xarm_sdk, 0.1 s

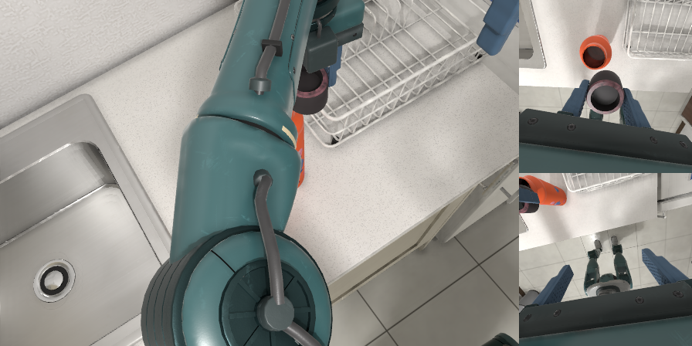R 408 -83 1340, 0 0 -100, 0 -100 0, 110. L 543 79 1209, -2 0 -100, -18 -98 0, 51. Camera 270 266 1661, 41 -15 -90, -53 -84 -10
right.set_servo_cartesian([408.4, -82.7, 1340.0, -180.0, -0.1, -0.1])
right.set_gripper_position(850)
left.set_servo_cartesian([542.6, 79.0, 1209.1, 179.7, 0.8, -10.2])
left.set_gripper_position(392)

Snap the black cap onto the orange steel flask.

right.set_servo_cartesian([408.6, -82.7, 1340.0, -179.9, 0.0, -0.1])
left.set_servo_cartesian([569.9, 95.6, 1195.6, 179.8, 0.7, -10.0])
left.set_gripper_position(379)
